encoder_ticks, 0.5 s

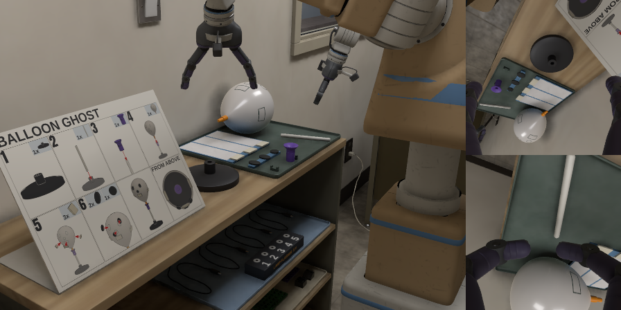R joints 98 59 -123 85 -43 3 10, 474 -443 119, 33 10 -94, -31 95 0, 24, tips 0 -20 130, 0 20 130. L joints 113 32 -99 106 -69 12 23, 431 150 302, 20 -28 -94, 82 58 0, 126, tips 0 75 146, 0 -74 147. Torso joints 536. Base. Camera -212 1055 560, 52 -78 -36, -83 -56 0
3158,2720,643,3013,1561,2077,2156,24,0,-20,130,0,20,130,3336,2411,924,3256,1268,2181,2315,126,0,75,146,0,-74,147,536,0,0,2048

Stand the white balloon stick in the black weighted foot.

3158,2721,643,3013,1562,2077,2155,24,0,-21,130,0,20,130,3336,2411,925,3257,1268,2180,2317,126,0,75,146,0,-74,147,536,10,39,2036
